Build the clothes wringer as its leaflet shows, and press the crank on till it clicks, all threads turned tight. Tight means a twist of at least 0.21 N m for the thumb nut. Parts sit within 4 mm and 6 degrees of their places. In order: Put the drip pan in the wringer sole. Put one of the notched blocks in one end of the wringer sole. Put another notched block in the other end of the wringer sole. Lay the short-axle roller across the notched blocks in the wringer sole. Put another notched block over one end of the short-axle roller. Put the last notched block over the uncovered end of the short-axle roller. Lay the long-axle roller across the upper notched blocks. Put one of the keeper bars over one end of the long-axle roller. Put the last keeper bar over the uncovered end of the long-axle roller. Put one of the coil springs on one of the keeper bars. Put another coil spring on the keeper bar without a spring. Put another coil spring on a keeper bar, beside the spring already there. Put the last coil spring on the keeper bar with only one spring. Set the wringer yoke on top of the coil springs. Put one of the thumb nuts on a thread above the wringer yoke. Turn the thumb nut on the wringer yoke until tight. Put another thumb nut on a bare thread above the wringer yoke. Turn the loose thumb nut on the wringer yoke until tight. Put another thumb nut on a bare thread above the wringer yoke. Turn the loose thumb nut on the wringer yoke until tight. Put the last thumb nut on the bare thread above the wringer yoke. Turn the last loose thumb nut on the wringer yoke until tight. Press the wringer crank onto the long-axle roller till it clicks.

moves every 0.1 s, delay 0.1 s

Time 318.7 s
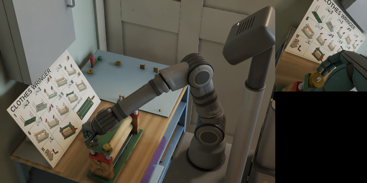C540 R457761495499600501440499580035t513515604i518564605m503563605e544687502

R499500501500502500500t500504500i500496500m500495500
Rt500504500i500496500m500495500
R500500501499503500500t500499500i500496500m500495500
R500500501500509500500i500496500m500495500
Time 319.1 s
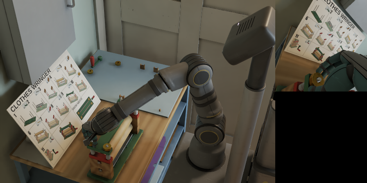C540 R457761495499600501442499581026t513519605i517558605m503557605e543687502

R500500501500516500500i500496500m500500499
R500500501500521500500t500504499i500499499m500499499
R500500501500521500500t501512498i500495499m500497499
R501500501500516500500t502517496i500492497m500494498
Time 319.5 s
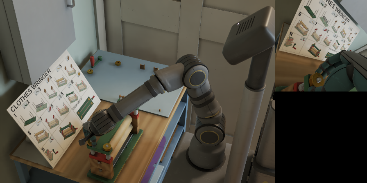C540 R457761495500600501455499589025t512518604i518556605m503556605e540688502

hold
Ri499491498m500494498
R500499501t503517496i499490498m500493498
Rt504519495i499489497
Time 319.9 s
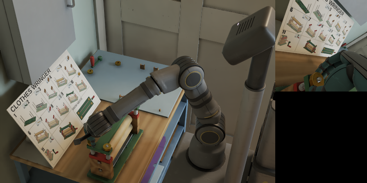C540 R457761495500600501465499594023t511520604i518555605m503555605e537689502

Rt504521494i499488496m501492497
R500500501500503500500
R501500501499516500500
R501500501499528500500m500492497
R501500501500528500500
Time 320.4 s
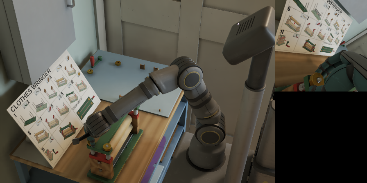C540 R457761495499600501471499596022t512520604i518555605m504555605e536690501

hold
hold
hold
Rt506521494m500490497
